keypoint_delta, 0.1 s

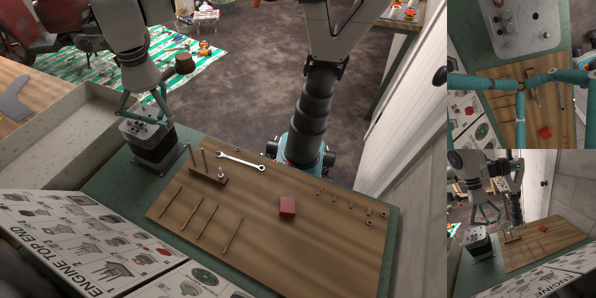R -199 464 453, 0 100 0, 95 0 30, 10, tips 0 -12 166, 11 4 167, -10 4 167. Base. Camera 662, -6 78 62, 100 7 0

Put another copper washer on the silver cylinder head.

R458491517508500504488500498t500505497i495496497m505497497 B500500500
